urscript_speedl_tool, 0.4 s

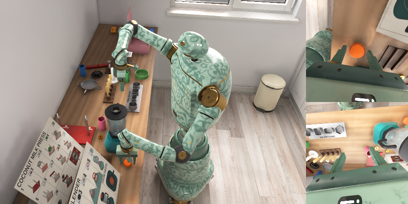R -146 986 1252, 0 100 -1, 10 -1 -100, 72. L -95 1253 902, 1 100 1, -100 1 -1, 62. Base. Camera 1285, 2 66 75, 100 -4 0

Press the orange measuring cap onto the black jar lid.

speedl(in_tool([0.000, 0.000, 0.000, 0.00, 0.00, 0.00]), a=5) # right
rq_move(88) # right
speedl(in_tool([0.001, 0.002, 0.005, 0.00, 0.00, 0.00]), a=5) # left
rq_move(112) # left
set_base([0.000, 0.000, 0.000])
